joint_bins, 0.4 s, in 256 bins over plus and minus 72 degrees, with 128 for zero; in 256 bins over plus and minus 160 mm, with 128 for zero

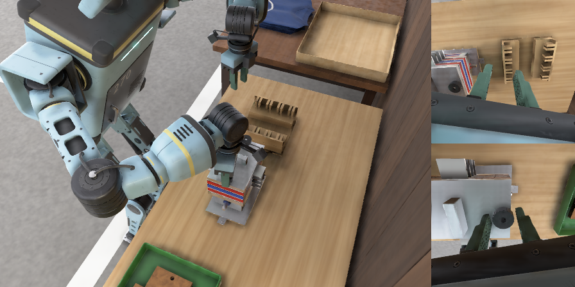R joints 108 39 -84 100 -93 94 49, 504 -190 191, 0 -1 -100, 20 -98 1, 41. L joints 125 30 -90 110 102 -92 63, 428 94 273, 1 0 -100, 31 95 0, 36. Torso joints 443. Base. Camera 714 -720 1005, -27 59 -77, 92 39 -2

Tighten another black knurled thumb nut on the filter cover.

128 128 129 128 128 128 41 95 128 128 128 128 128 128 128 82 128 128 128 128
